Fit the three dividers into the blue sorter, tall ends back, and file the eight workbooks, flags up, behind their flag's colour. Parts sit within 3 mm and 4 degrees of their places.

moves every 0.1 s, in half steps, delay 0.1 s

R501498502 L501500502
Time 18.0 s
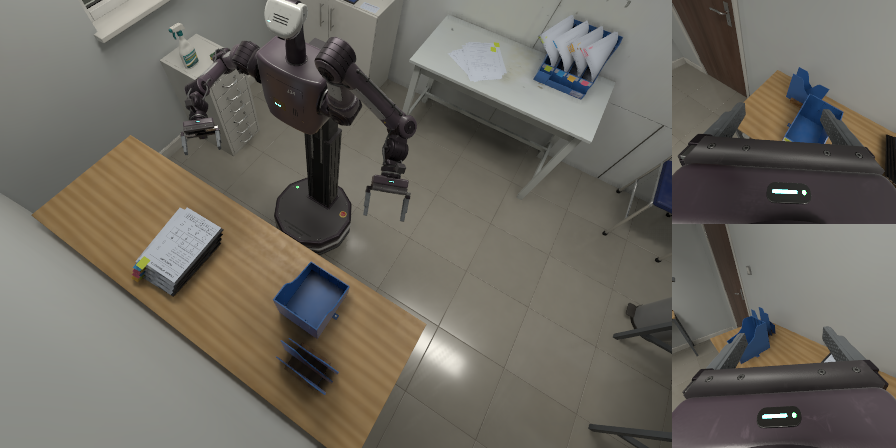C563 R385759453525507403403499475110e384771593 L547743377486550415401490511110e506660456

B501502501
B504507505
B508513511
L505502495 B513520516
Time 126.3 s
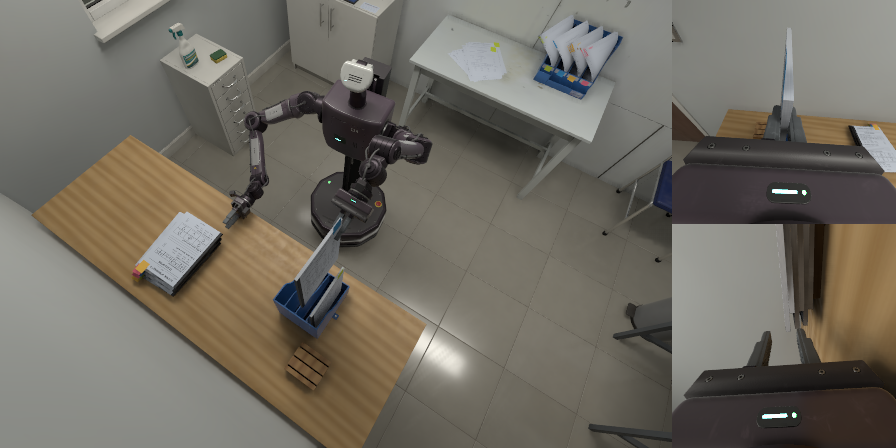C563 R387851422449498414499600498036e414825552 L505722349449538423417499555009e582741447

hold
hold
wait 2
R488496482 L499518504496502501500
R477494463 L497542505496506499500
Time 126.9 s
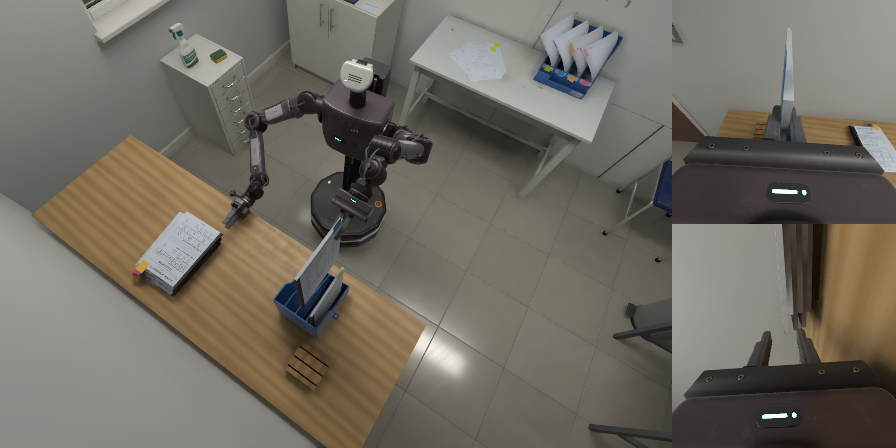C563 R387852421447500415500600500036e414825552 L505722349449537423417500555009e582741447

R476494457500502500500 L501568502496506499500
R480498464 L503580503498504499500
R487496478500500500500 L503594503
R492494490 L501598504498502501500
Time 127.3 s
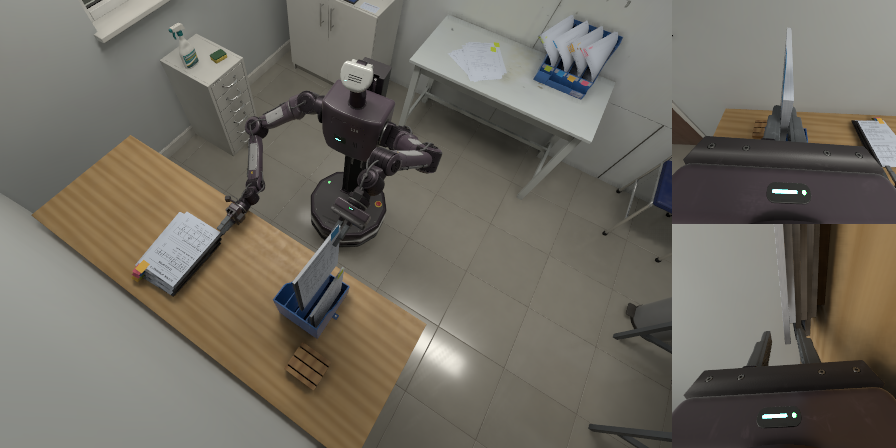C563 R381852413447500415500600500036e415827545 L505736349447537424418502558009e593748441

R498486499 L503604505e540546480
R501476502 L503604503
R507478512 L503604503
R513488520 L501604502
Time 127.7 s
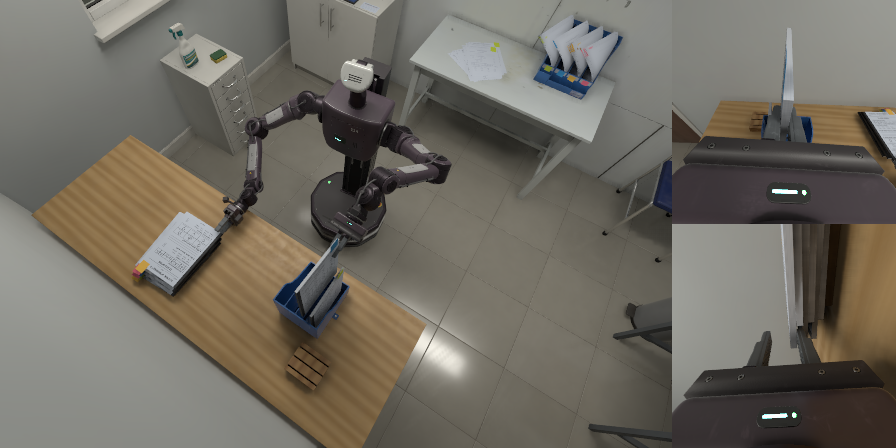C563 R380849411447500415500600500036e415826544 L505759349446536424419502558009e604759438

R516494527 L501602504
R516494527 L503600505
R516496525 L503602503500502500500e512534493
R514496524 L503600503
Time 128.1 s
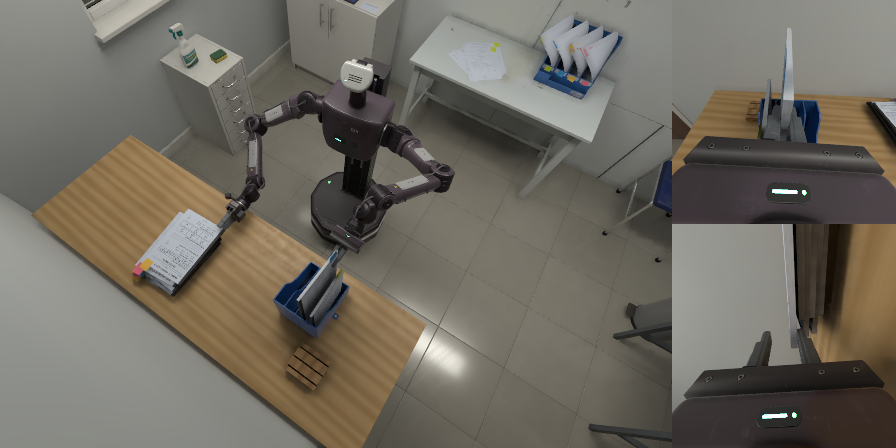C563 R383848416447500415500600500036e414825549 L505783349446536424419502558009e610769436

R514500524 L503584503
R514502524 L503568503
R511510515 L501548502
R500518506 L501532502
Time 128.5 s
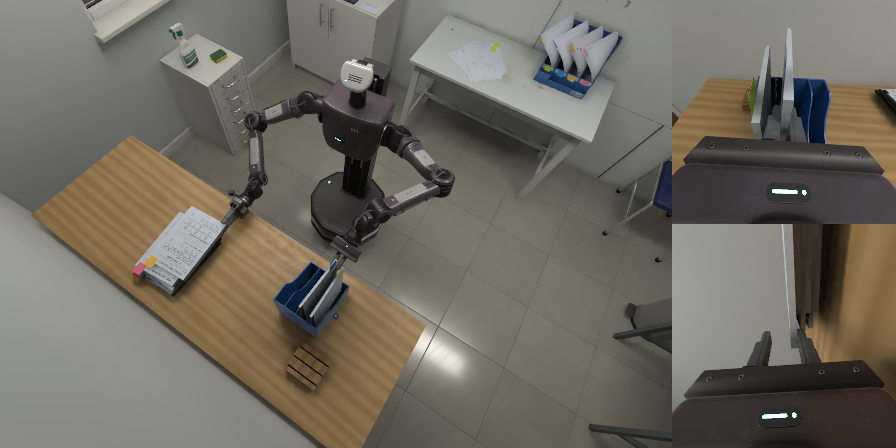C563 R386848421447500415500600500036e414824553 L505803349446537425419502559009e612776435

R482514497e502502486 L501514502
R462504494 L501502502
R454498492
R456500493
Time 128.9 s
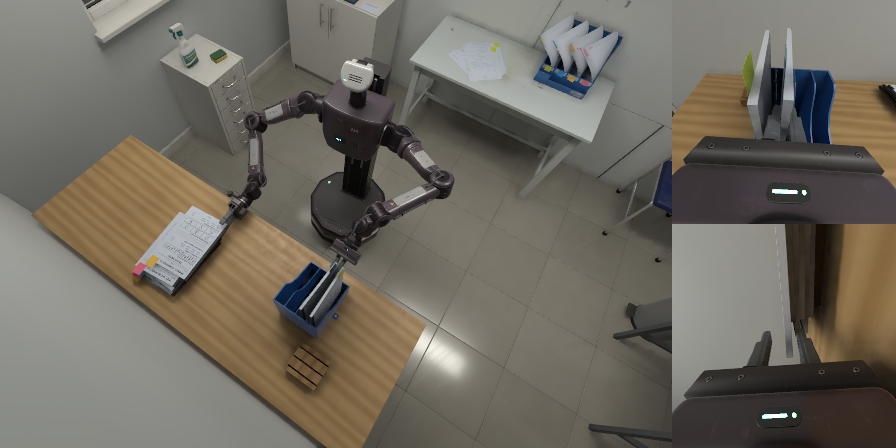C563 R382851420447500415500600500036e414825551 L505808349446537425419502559009e612778435

R470498496
R484496500
hold
hold
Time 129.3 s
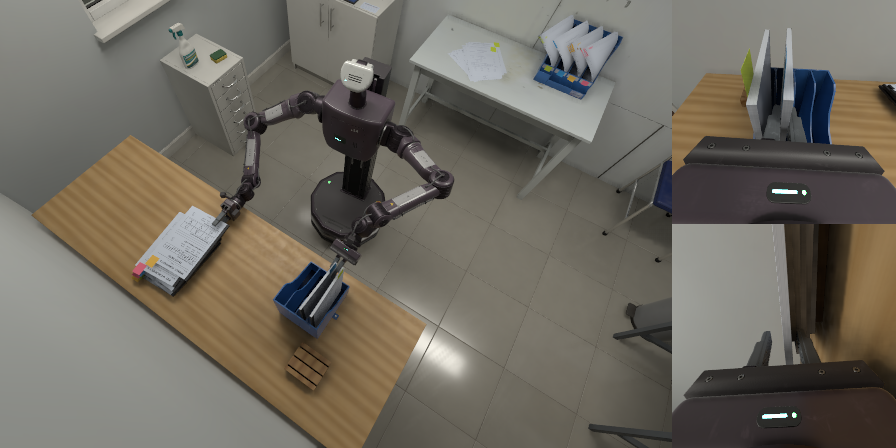C563 R375851419447500415500600500036e414824550 L505808349446537425419502559009e612778435

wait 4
L501494502
hold
hold
L501496504497502503500
L503500505
L503504503498502501500
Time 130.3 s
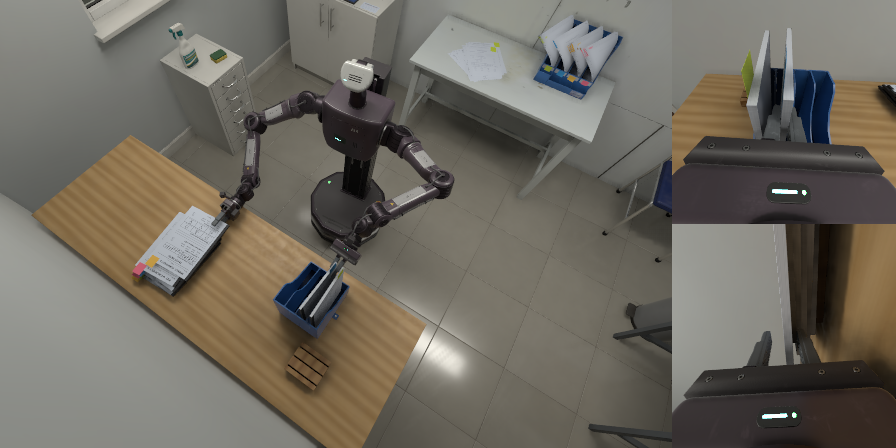C563 R375851419447500415500600500036e414824550 L505808349445537425420502560009e613778435

L501502502
L502502501
L501504502
L501502502
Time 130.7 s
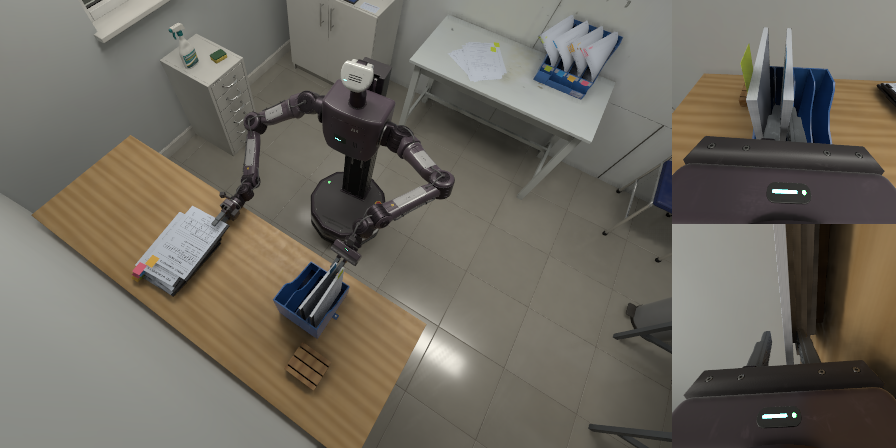C563 R375851419447500415500600500036e414824550 L505810349444537426420502560009e613779435

hold
L501500502500500500500
hold
hold
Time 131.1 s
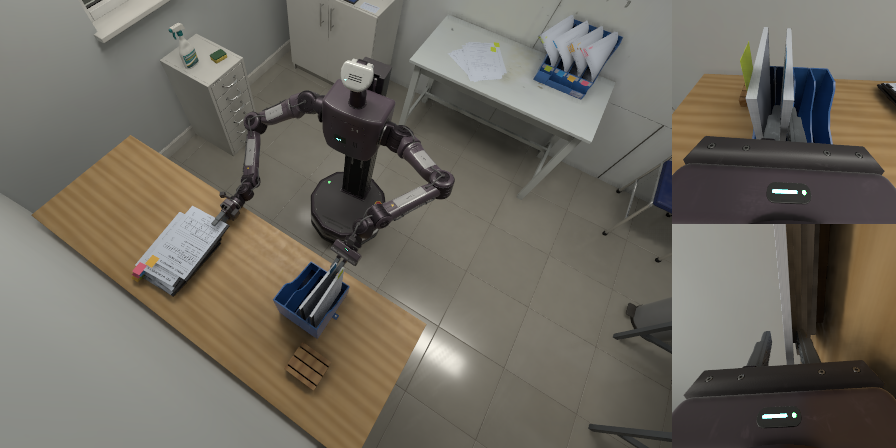C563 R375851419447500415500600500036e414824550 L505810349444537425420502560009e613779435

L501496502498500501500
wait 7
R502498501500500500464 L501496502498500501510
L501498502500500500506
hold
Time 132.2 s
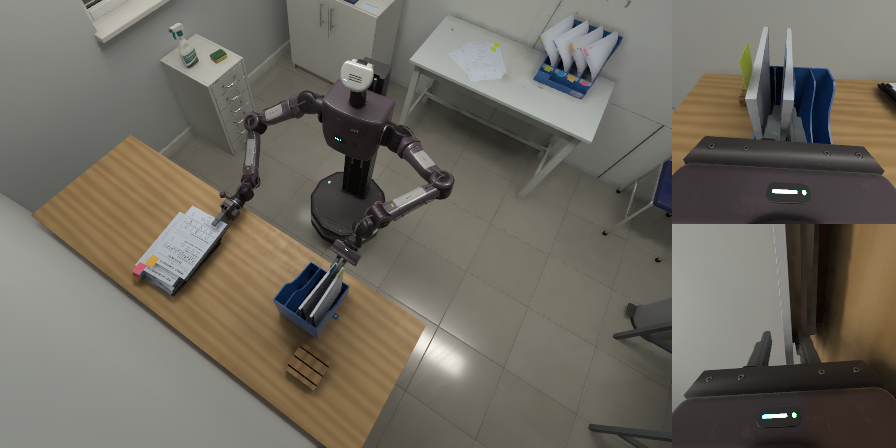C563 R375851419447500415500600500036e414824550 L505810349444537425420502560009e613779435

hold
hold
hold
hold
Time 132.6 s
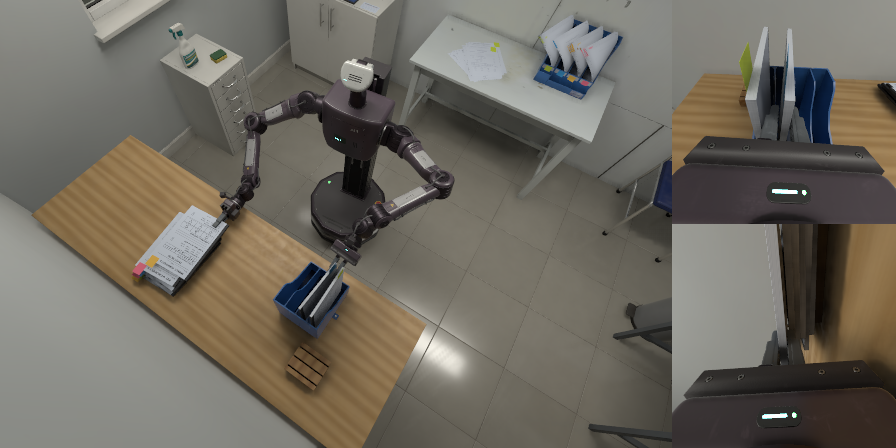C563 R375852419447501415500600501009e414824550 L505810349444537426420502560015e613779435

hold
hold
L505500505
R499494502 L510502511
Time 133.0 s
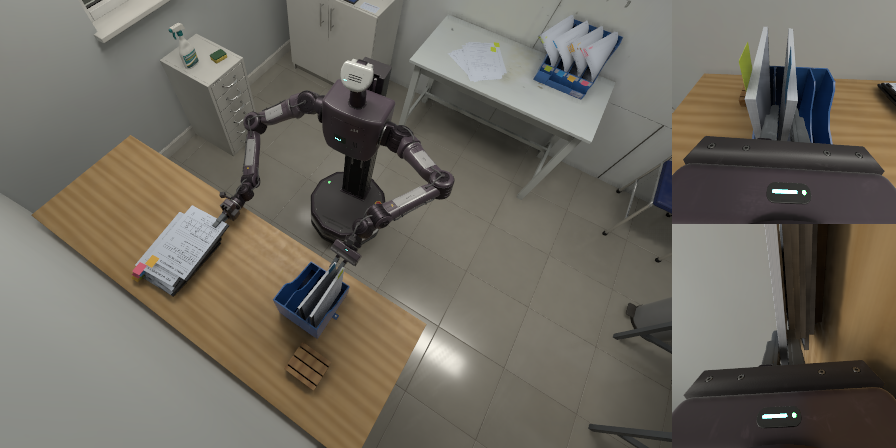C563 R375852419447501415501600501009e414824550 L505810349444537425420502560015e613779435

L514500516
L516498519
L514498516
L516498508
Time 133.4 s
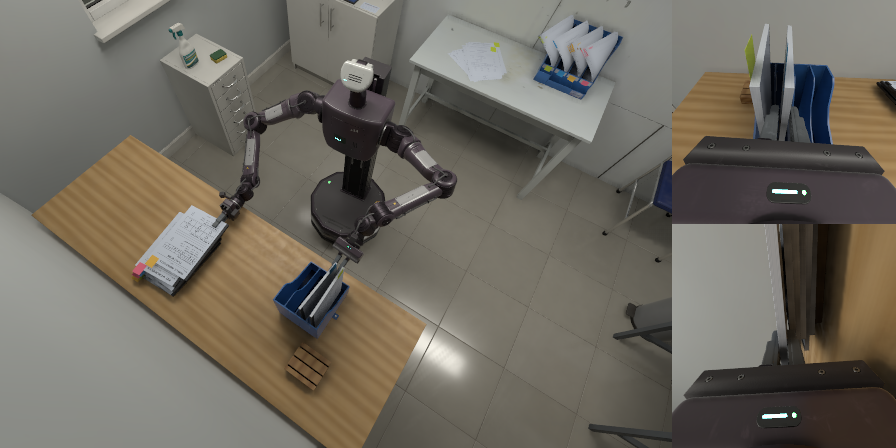C563 R375852419447501415501600501009e413824550 L508810352445537425420502560015e616779436

L512498503
L506498502
hold
hold
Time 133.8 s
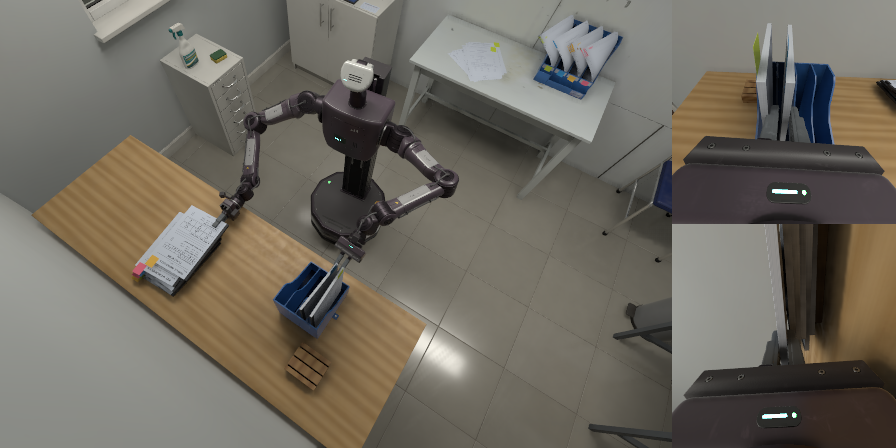C563 R375852419447501415501600501009e413824550 L509810353444537425420502560015e618780437

hold
hold
hold
R503474503
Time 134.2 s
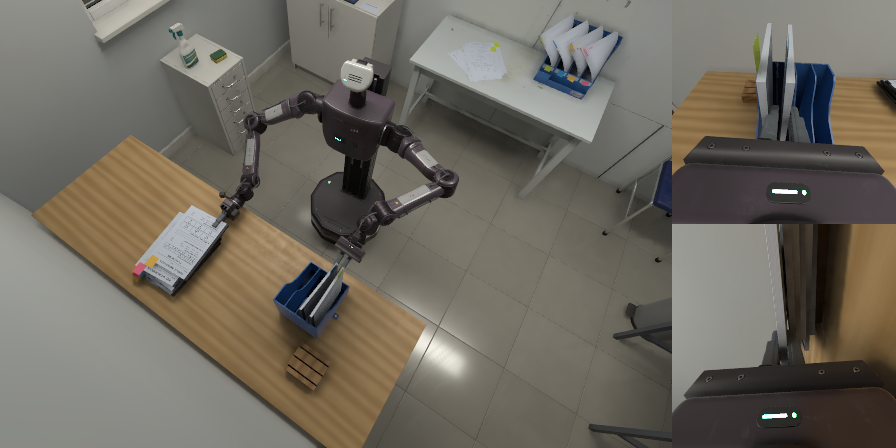C563 R375852419447501415501600501009e413824550 L509810353444537425420502560015e618780437

R503450503497500503500 L503498505
R503424503496498509500 L512498516
R508410508495496517500 L522498526
R522396520494490540500 L528496536
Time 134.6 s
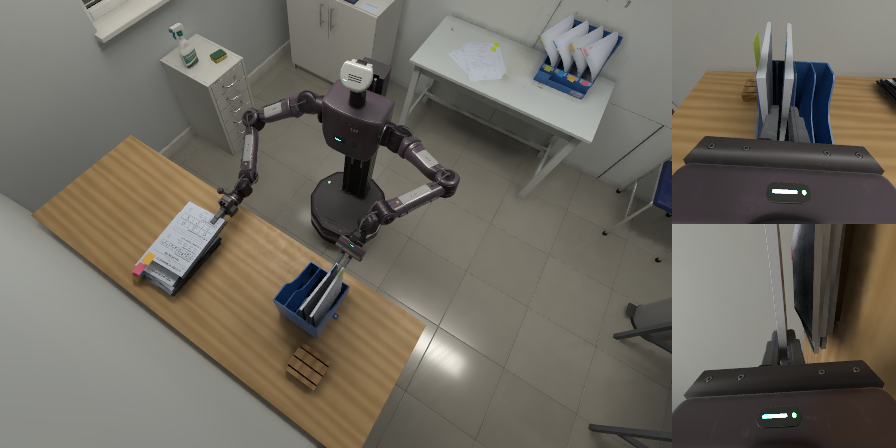C563 R375841419448500415498600501009e412821552 L510810355444537425420502560015e619780438

R535392532494486563500 L530494543
R550392540495488573500 L527488557498494506500
R561392545495492573500 L515478568495486513500
R571400545495494575500 L485464575489478526500
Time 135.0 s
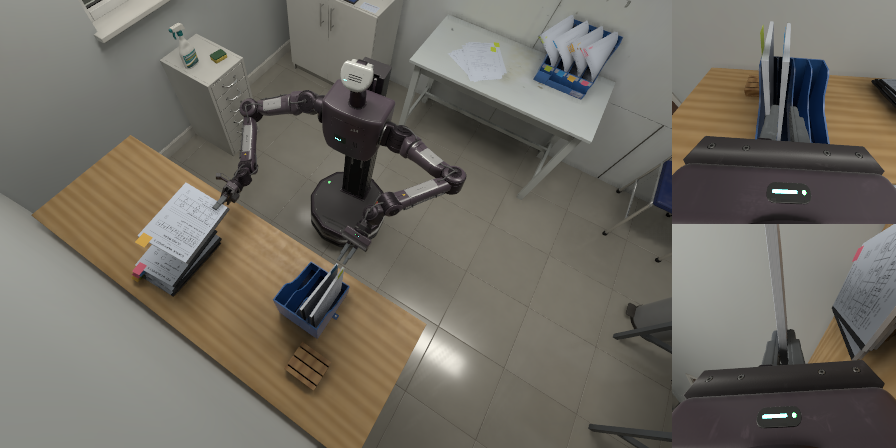C563 R384818426461478411455589497009e410813560 L516809365446534423418500558015e627782442

R574410540493498577500 L453450577488472538500e459484473
R575424528490500578500 L431442583490476545500
R572436517491502576500 L426434586494484548500
R571444506489504576500 L430430587501496550500
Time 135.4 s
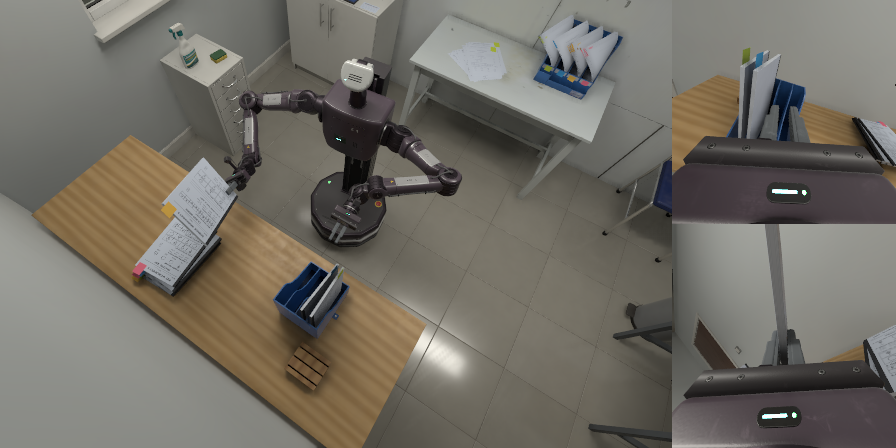C563 R400800434482457411413549493009e409808567 L505798383453514413412479544015e621780439

R571450496486506577500e496500476 L436422587510508548500
R567460482483506574500 L450420572520518542500
R559468472481506574500 L465424557529526539500
R551478462481508572500 L481430541536530530500
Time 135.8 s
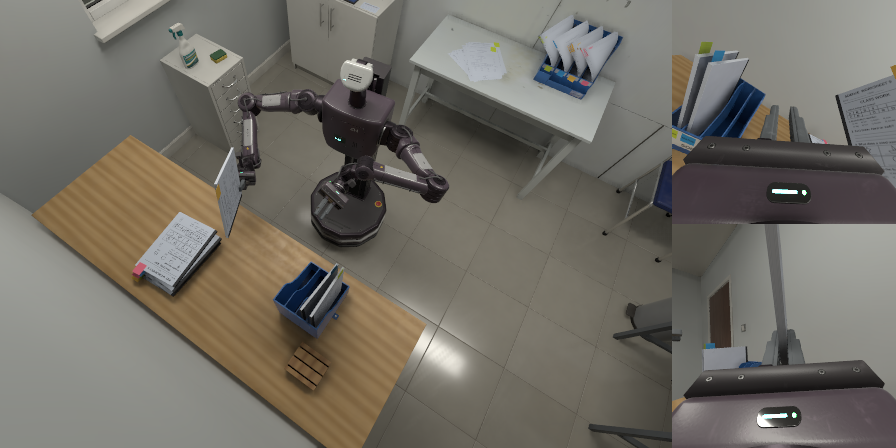C563 R414791432509446417400493495009e408807563 L492781399443506418429446545015e607782432

R547480454478510571500 L494432530539534525500
R542484449474508568500 L508436517541534519500
R537490446472506567500 L516442508540534514500
R531494444469504562500 L520450503537530510500
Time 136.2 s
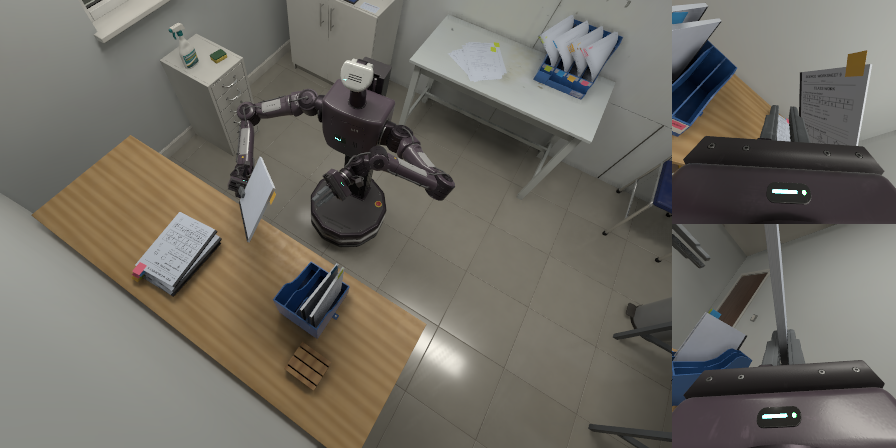C563 R424788421536445425420440505009e408810550 L491767405424516437451423540015e613781434

R526494447468504558500 L520460501531526506500
R520496454471504546500 L516472500524520504500
R514496462474502535500 L514482502515512504500
R511498474482500522500 L508490502508506502500
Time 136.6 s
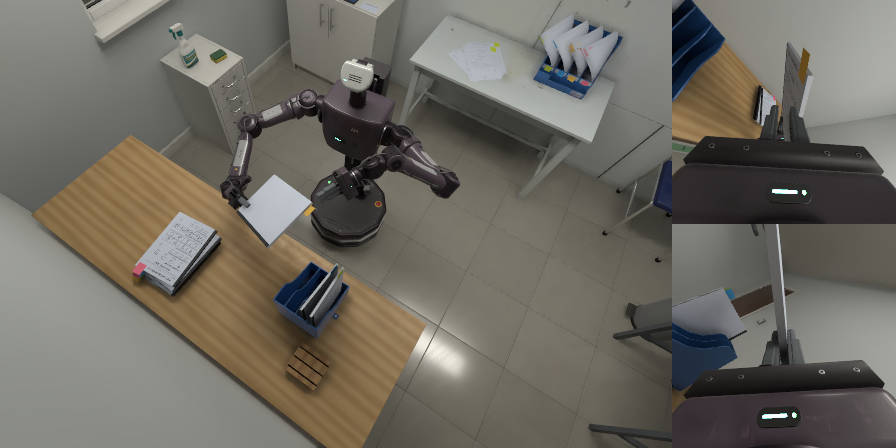C563 R428789410559451436453415522009e411809532 L495760404414524456461413529015e618781437

R506494485487502511500
R503494495493502502500
R502496501496500499500
L501498504
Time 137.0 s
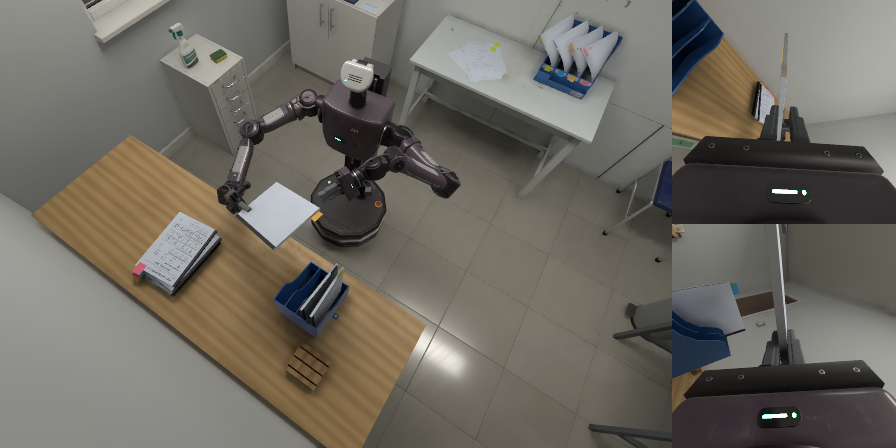C563 R429789406564453439462412528009e415810523 L495759404413525458462412528015e619781437

hold
R501494502499500496500
hold
hold
hold
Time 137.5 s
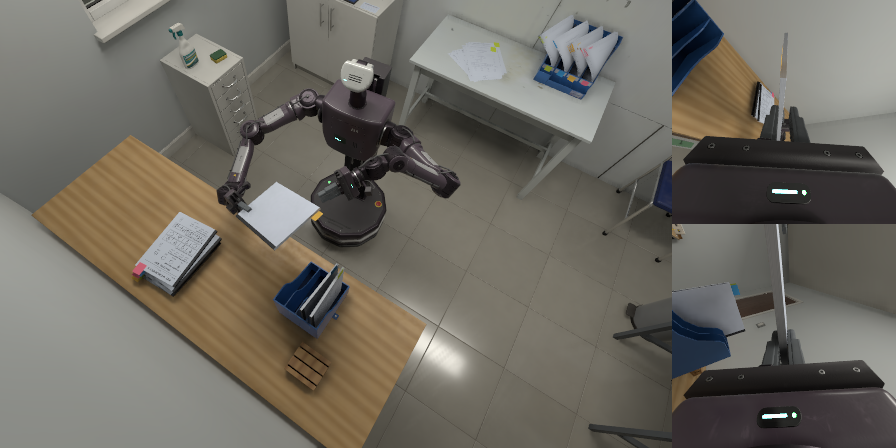C563 R429789406564453440462412528009e415810523 L495759404413525458461412528015e619781437

hold
R501494504 L501500502
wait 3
L486506492502502501512
L468514479
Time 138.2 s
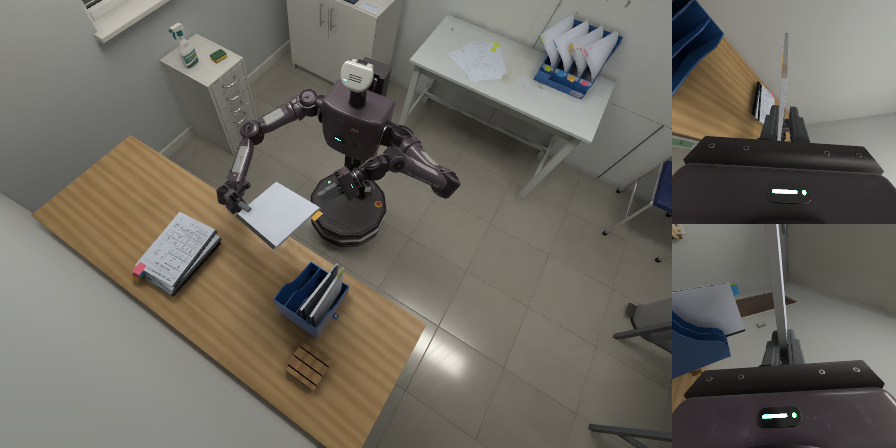C563 R429789406564453440462412528009e415810523 L495759404413525458461412528015e619781437

R501496502 L455516474
L450514477
L455510482
L462508486
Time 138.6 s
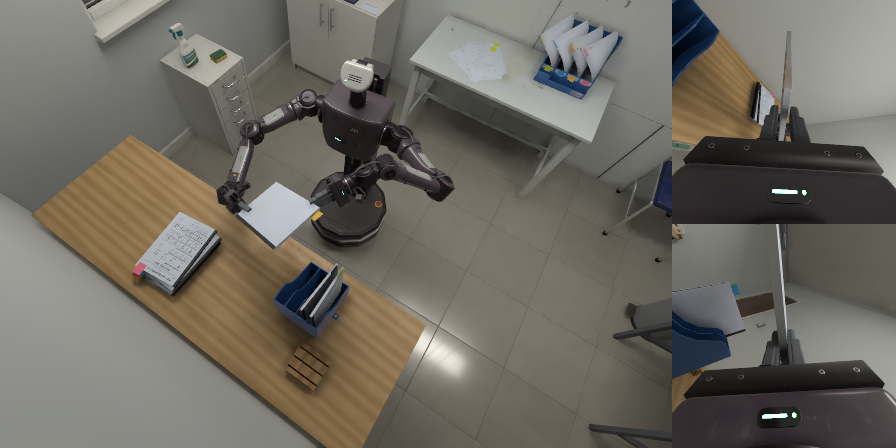C563 R429789406564453439462412528009e415810523 L486763399412525459462412528023e611782433

L476506490
L485502494e488494497
Le492496498
hold
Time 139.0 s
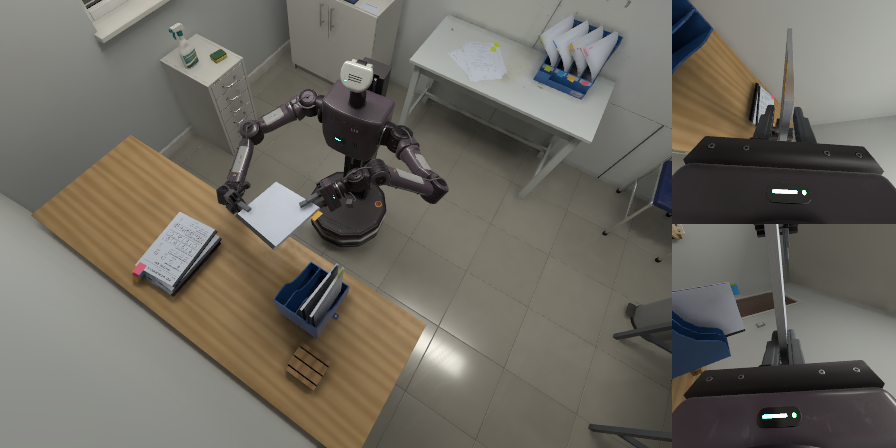C563 R429789406564453440462412528009e415810523 L479765396412525459462412528027e606781432

hold
hold
L501498502500500500473
hold
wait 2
